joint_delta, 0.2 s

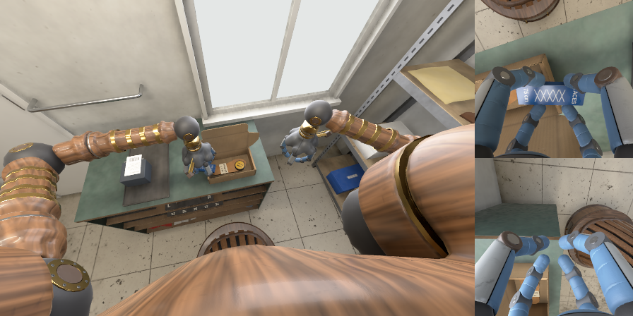R joints 88 70 -104 139 66 -96 -84, 423 -357 170, 0 0 -100, -72 70 0, 28, tips 0 -24 179, 24 0 179, 0 24 179, -24 0 179. L joints 40 72 -105 125 67 -89 26, 484 70 133, 0 0 -100, -47 88 0, 51, tips 0 35 178, 34 2 177, -3 -36 177, -37 -4 177. Torso joints 373. Base. Camera 100 -16 841, 48 -11 -87, -22 -98 0

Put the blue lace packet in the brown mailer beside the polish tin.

R501500500501500500500500t500500500i500500500m500500500r500500500 L426469530459493478624484t500491496i491489496m511511495r512512495 B500500500
